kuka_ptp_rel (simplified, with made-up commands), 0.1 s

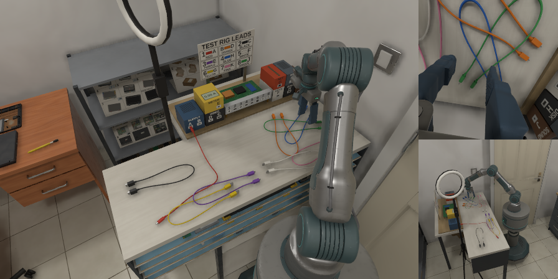R joints 37 38 86 -2 55 61, 523 -379 75, -1 -4 -100, 99 -10 -1, 60. Torso joints 135. Base. Camera -101 351 873, 63 -27 -73, -45 -89 -6

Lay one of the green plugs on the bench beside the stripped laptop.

PTP_REL {A1 1.56, A2 1.89, A3 -2.86, A4 -0.18, A5 1.00, A6 2.68}
